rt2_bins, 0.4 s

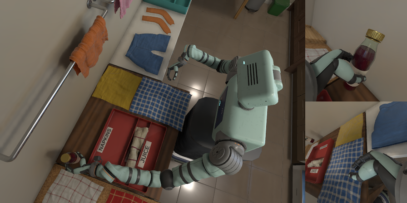R 386 -184 85, -20 94 -29, 82 0 -58, 15, tips 13 26 104, 18 53 105, 3 53 105. L 719 437 141, 82 -48 -31, -50 -87 0, 43, tips 12 -13 104, 17 -68 105, 4 -70 105. Base. Camera 408 391 1024, 4 -38 -92, -95 -31 8

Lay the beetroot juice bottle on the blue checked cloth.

0 128 128 128 128 128 128 206 128 128 128 128 128 128 128 128 128 122 121 130 132 134 123 164 128 128 128 128 128 128 128 128 128 128 128 128
